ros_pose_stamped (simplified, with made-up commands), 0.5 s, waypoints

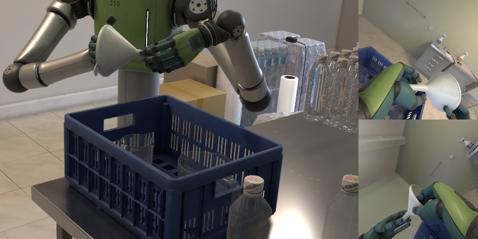R 500 119 360, 50 85 18, 80 -53 29, 0, tips 16 41 124, 21 58 125, 5 52 125, -12 50 122, -27 52 109. L 550 215 365, 3 -93 -36, -99 -7 10, 32, tips 15 -23 124, 21 -69 125, 4 -71 125, -12 -71 122, -28 -74 109. Camera 1832 641 692, -91 -24 -35, -27 96 6
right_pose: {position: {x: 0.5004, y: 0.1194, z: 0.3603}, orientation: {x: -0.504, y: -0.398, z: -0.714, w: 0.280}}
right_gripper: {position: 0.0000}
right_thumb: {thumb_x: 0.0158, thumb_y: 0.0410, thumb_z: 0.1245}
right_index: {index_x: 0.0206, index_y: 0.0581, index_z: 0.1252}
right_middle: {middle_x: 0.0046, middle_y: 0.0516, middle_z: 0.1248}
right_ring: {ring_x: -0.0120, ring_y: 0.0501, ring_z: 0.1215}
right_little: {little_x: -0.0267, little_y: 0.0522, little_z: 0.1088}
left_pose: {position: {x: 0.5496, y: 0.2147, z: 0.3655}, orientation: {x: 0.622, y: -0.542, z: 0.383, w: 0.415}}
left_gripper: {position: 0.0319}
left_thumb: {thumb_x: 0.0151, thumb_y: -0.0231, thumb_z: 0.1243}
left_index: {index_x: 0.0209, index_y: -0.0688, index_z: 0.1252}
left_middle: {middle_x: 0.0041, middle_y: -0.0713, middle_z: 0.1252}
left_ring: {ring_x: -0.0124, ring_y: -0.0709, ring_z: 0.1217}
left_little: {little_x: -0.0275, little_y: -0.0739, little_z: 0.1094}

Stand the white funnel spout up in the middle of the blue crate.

right_pose: {position: {x: 0.5003, y: 0.1193, z: 0.3604}, orientation: {x: -0.504, y: -0.398, z: -0.714, w: 0.280}}
right_thumb: {thumb_x: 0.0140, thumb_y: 0.0590, thumb_z: 0.1174}
right_index: {index_x: 0.0201, index_y: 0.0472, index_z: 0.1211}
right_middle: {middle_x: 0.0047, middle_y: 0.0498, middle_z: 0.1237}
right_ring: {ring_x: -0.0124, ring_y: 0.0487, ring_z: 0.1210}
right_little: {little_x: -0.0267, little_y: 0.0515, little_z: 0.1086}
left_pose: {position: {x: 0.5495, y: 0.2146, z: 0.3693}, orientation: {x: 0.623, y: -0.542, z: 0.382, w: 0.415}}
left_gripper: {position: 0.0146}
left_thumb: {thumb_x: 0.0152, thumb_y: -0.0308, thumb_z: 0.1243}
left_index: {index_x: 0.0209, index_y: -0.0595, index_z: 0.1253}
left_middle: {middle_x: 0.0041, middle_y: -0.0612, middle_z: 0.1253}
left_ring: {ring_x: -0.0124, ring_y: -0.0609, ring_z: 0.1217}
left_little: {little_x: -0.0276, little_y: -0.0640, little_z: 0.1094}
